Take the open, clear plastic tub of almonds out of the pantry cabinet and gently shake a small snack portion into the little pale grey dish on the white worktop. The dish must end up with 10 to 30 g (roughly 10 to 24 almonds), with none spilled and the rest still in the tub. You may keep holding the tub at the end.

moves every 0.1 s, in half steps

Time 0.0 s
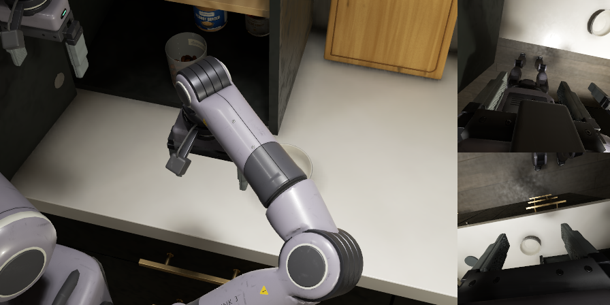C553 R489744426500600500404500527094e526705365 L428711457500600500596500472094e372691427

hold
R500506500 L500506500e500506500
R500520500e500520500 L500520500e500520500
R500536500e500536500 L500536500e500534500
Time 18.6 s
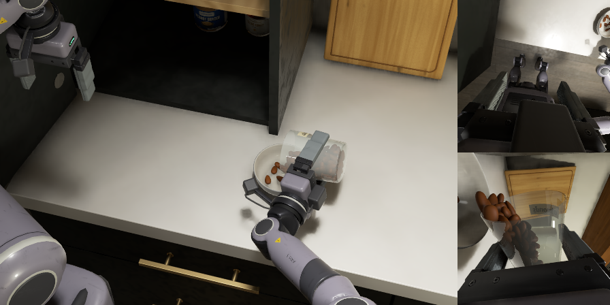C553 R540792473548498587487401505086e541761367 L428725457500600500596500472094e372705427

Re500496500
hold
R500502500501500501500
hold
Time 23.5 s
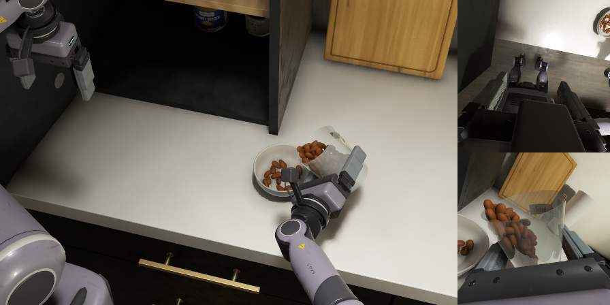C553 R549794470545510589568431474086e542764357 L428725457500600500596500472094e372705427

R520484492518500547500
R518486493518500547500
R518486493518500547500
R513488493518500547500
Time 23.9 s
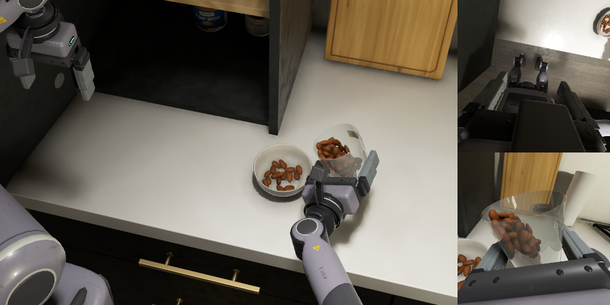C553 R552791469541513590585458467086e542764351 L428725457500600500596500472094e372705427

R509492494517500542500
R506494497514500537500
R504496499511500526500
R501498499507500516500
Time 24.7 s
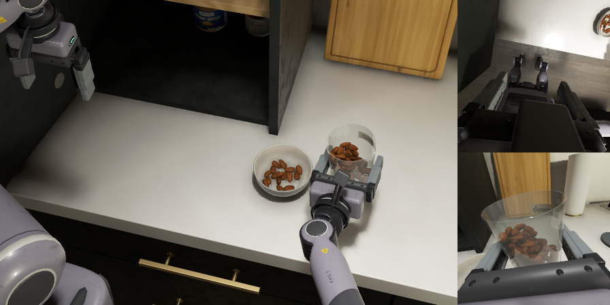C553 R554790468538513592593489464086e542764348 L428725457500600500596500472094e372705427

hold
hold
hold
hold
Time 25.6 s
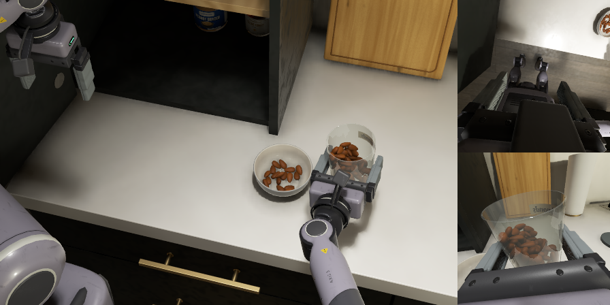C553 R553790468538513592592489464086e542764348 L428725457500600500596500472094e372705427

done
